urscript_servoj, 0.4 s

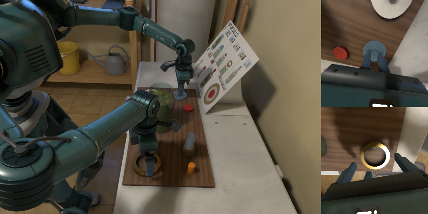R joints 84 45 -97 105 -98 80 -134, 444 -185 53, 0 0 -100, 26 -96 1, 110. L joints 80 30 -92 67 -96 81 -137, 569 200 37, 0 1 -100, -8 100 1, 19. Torso joints 417. Base. Camera 483 -623 608, 0 78 -63, 100 3 4
servoj([1.4605, 0.7793, -1.6888, 1.8275, -1.7035, 1.4042, -2.3433]) # right
rq_move(0) # right
servoj([1.4017, 0.5192, -1.5998, 1.1767, -1.6692, 1.4171, -2.3907]) # left
rq_move(210) # left
set_torso([0.417])
set_base([0.000, 0.000, 0.0000])

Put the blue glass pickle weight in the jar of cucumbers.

servoj([1.4606, 0.7800, -1.6888, 1.8287, -1.7038, 1.4041, -2.3428]) # right
servoj([1.4161, 0.5271, -1.5953, 1.1950, -1.6637, 1.4332, -2.3819]) # left
rq_move(255) # left
set_base([0.000, 0.000, 0.0001])
